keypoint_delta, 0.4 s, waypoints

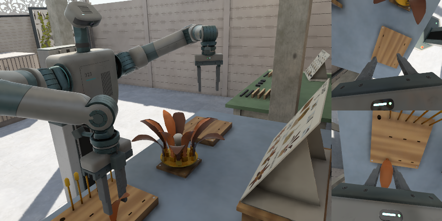R -159 453 539, 0 100 0, 56 0 83, 45. L 193 331 1188, 0 100 0, -100 0 7, 73. Base. Camera 578, -2 34 94, 100 5 0

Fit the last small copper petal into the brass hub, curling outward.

R512371524513501506491501496 L500500500 B500500500
